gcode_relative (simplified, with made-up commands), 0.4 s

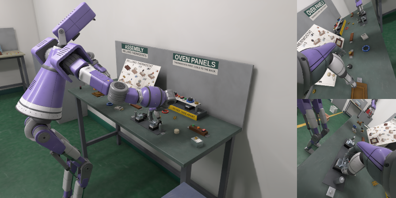R 407 -471 848, 0 2 -100, 2 100 2, 25, tips 15 26 124, 24 66 126, 6 67 125, -10 42 56. L 430 205 952, 0 0 -100, -50 86 0, 96, tips 15 12 123, 21 -106 124, 4 -106 125, -13 -107 122. Base. Camera -411 -1382 1493, 60 71 -37, 76 -65 0

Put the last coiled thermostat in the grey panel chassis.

T1 G91 G1 X0.1 Y-0.1 Z-3.2 A0.0 B0.0 C0.0 S10.7
